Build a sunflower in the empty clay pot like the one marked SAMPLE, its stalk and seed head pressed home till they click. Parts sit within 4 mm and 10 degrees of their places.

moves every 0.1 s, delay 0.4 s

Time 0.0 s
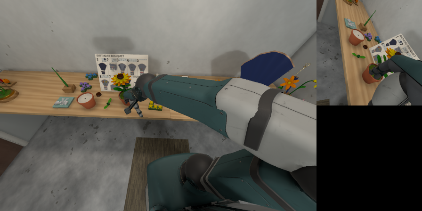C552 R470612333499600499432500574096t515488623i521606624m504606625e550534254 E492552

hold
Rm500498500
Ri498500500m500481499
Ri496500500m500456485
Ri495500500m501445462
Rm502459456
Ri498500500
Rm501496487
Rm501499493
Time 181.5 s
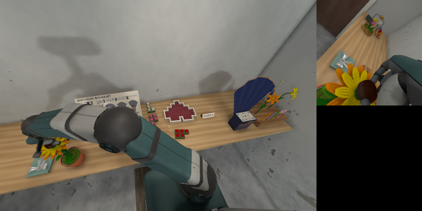C549 R368637306500599515400500503021t516521606i517571607m507543568e479557281 E488549

hold
Rt500501500i500499500
Rt500499500i500499500
Rt500498500i500502500
Rt498497500i500503500
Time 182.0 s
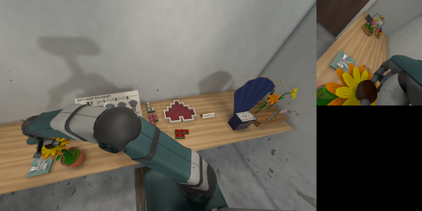C549 R368638306500599515400500503021t516521606i517571607m507543568e478557281 E488549

hold
Rt500499500i500502500
R500498500m500500503
R500494500m500500504
R501491500i500501500m500500504
R502490500m500500503
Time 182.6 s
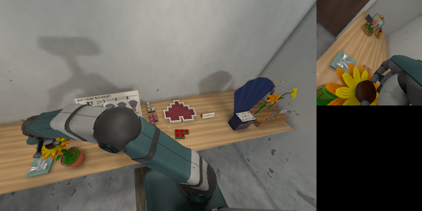C549 R368638306500599515400500503025t515519606i517574607m507543568e478557281 E488549

R502493500
hold
hold
R500500500
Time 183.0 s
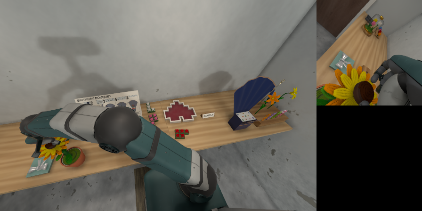C549 R368636305500599515400500503026t516518606i517575607m507543572e479557281 E488549

hold
Rt502510500i501489500
Rt501501500i500498500
Rt501502500i500497500
Rt500502501i500499500
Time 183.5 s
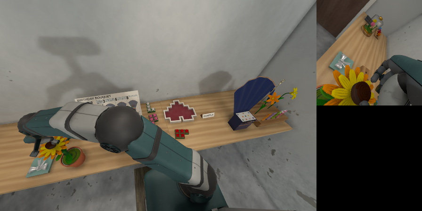C549 R368634305500599515400500503026t516518606i517576607m507543574e480556281 E488549

Rt500501500i501494499m500500499
Rt500501500i500496500m500500501
Rt500504499i500496500
Rt501504500
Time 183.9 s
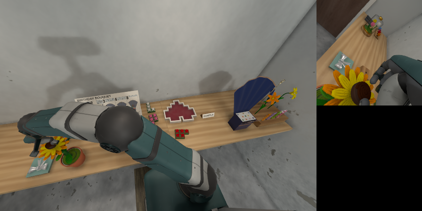C549 R368634305500599515400500503021t517522606i517571607m507543574e480556281 E488549

Rt501504500
Rt500500499i500498500
Rt500503498i501495498m500500498
Rt500499500i500499500m500501500
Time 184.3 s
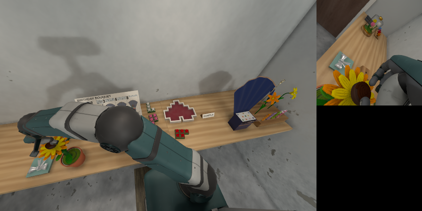C549 R368634305500599515400500503014t517525606i517566607m507543574e480556281 E488549

R501501500t500503500i500498499m500500498
R501505500t500500501i499503501m500500501
R500507500
R500508500
R500509500i499502502
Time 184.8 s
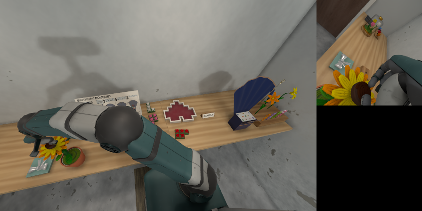C549 R368634305500599515400500503009t517529605i518562606m507543573e480556281 E488549

Ri499502503
hold
Ri499502503
Rt500500501
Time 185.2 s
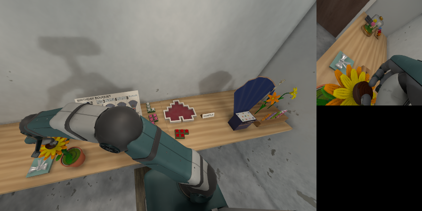C549 R368636305500599515400499503009t517529606i518564606m507543574e479557281 E488549

R501501501t499488502i497517503
R501491501t499478510i497526510
R501477501t497480509i498526508
R502465500t497490506i499509505
R509463499t498498502i500497501
R518464497i500494500
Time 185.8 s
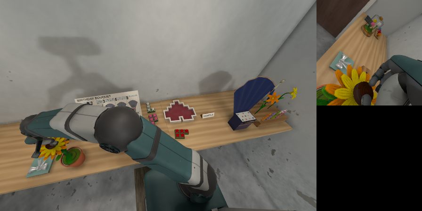C549 R368636305500599515400499503014t517527607i517568608m507543574e479556281 E488549

R528468494t501501500
R535473492i500498500
R535480492
R530485494
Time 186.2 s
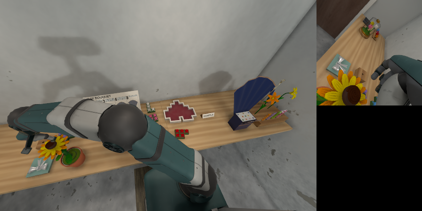C549 R370624305500599515400500503043t514508616i515589616m507543574e483553280 E488549

R520491496
R509496498
hold
hold
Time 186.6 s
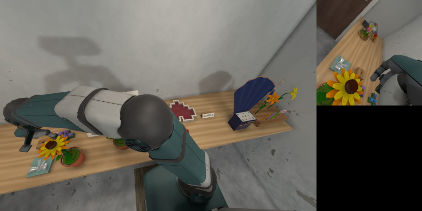C549 R383613302500599515400499503040t514509616i515585616m507543574e496543277 E488549

hold
hold
hold
hold
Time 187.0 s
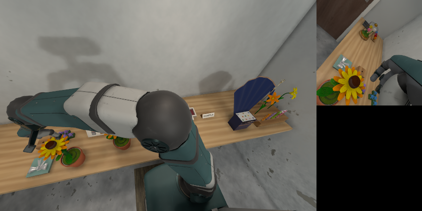C549 R388610301500599515400500503040t515509616i515584616m507543574e502541276 E488549

hold
hold
hold
hold
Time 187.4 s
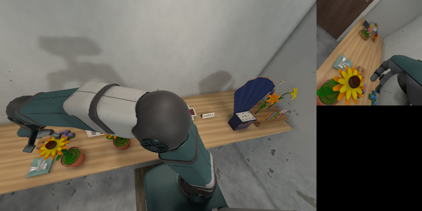C549 R388610301500599515400500503040t515509616i515584616m507543574e501541276 E488549

hold
hold
hold
hold
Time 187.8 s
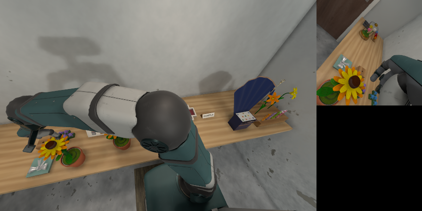C549 R388610301500599515400500503040t515509616i515584616m507543574e501541276 E488549

done
